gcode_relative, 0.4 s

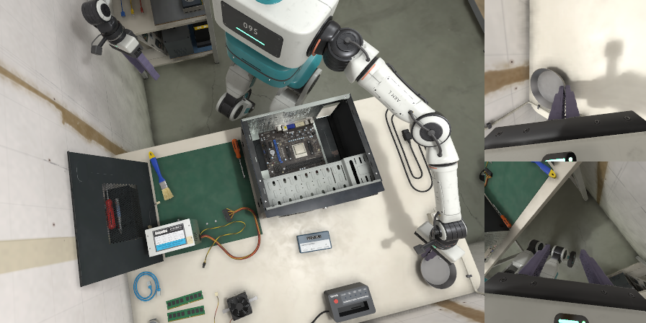R 346 -318 861, 0 34 -94, 1 -94 -34, 76. L 296 884 742, 15 42 -89, -30 -84 -45, 3. Base. Camera 591 297 1802, -18 -14 -97, -58 81 -1

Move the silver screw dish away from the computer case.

T2 G91 G1 X0.4 Y0.8 Z-15.1 A0.0 B0.0 C0.0 S3.2
